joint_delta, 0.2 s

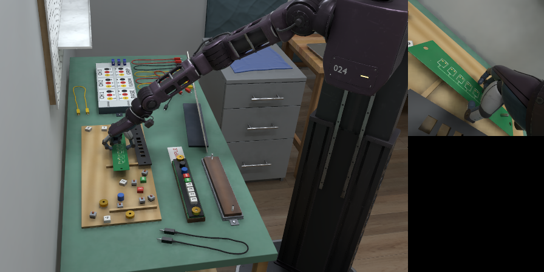R joints -10 55 -4 47 66 -20 11, 301 -623 23, 3 3 -100, 71 -70 0, 26, tips 13 13 91, 13 67 91, 5 37 57, -8 34 51, -18 33 46. Torso joints 775. Base. Camera 1223 225 896, -73 -42 -54, -54 84 7

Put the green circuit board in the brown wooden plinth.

R500500500501501500499485t500504499i500497499m500500500r500501499l500501499 B500500500
